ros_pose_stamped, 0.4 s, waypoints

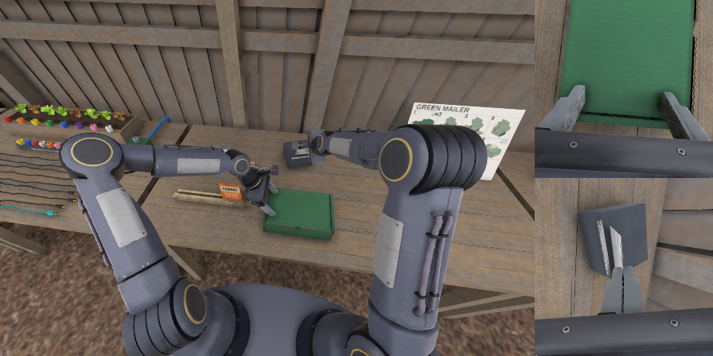R 668 -69 165, 67 20 -71, 68 20 70, 0. L 448 45 91, 3 -51 -86, -100 0 -3, 84. Base. Head 8 50. Camera 49 11 702, 64 9 -77, 14 -99 0
right_pose: {position: {x: 0.6679, y: -0.0689, z: 0.1653}, orientation: {x: 0.555, y: 0.740, z: 0.304, w: 0.227}}
right_gripper: {position: 0.0000}
left_pose: {position: {x: 0.4476, y: 0.0449, z: 0.0909}, orientation: {x: 0.680, y: -0.685, z: 0.196, w: 0.175}}
left_gripper: {position: 0.0842}
base: {forward: 0.0000, left: 0.0000, turn_left: 0.000}
head: {pan: 0.138, tilt: 0.873}

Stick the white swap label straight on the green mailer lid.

right_pose: {position: {x: 0.5767, y: -0.0657, z: 0.1851}, orientation: {x: 0.622, y: 0.685, z: 0.278, w: 0.258}}
left_pose: {position: {x: 0.4471, y: 0.0460, z: 0.0874}, orientation: {x: 0.681, y: -0.685, z: 0.193, w: 0.173}}
left_gripper: {position: 0.0843}
base: {forward: -0.0001, left: -0.0002, turn_left: 0.000}
head: {pan: 0.137, tilt: 0.873}
